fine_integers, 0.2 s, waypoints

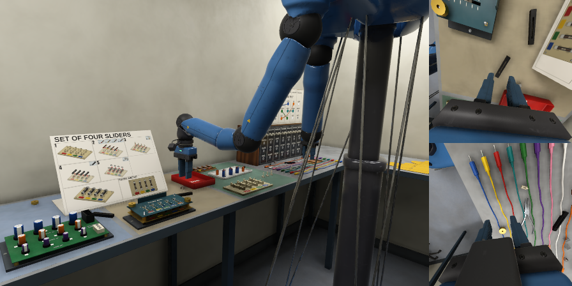R 139 -651 91, 1 -1 -100, 89 -45 1, 42. L 542 81 95, 0 0 -100, 97 -25 0, 30. Base. Camera -66 1024 408, 44 -88 -15, -89 -45 2
13924,-65109,9098,26699,16357,96,4224,54231,8077,9516,-24865,-19196,82,3023,0,0,0

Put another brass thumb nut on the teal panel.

11524,-69456,8660,26124,17384,-67,4224,54239,8063,9514,-24858,-19198,75,3023,-5,-4,0
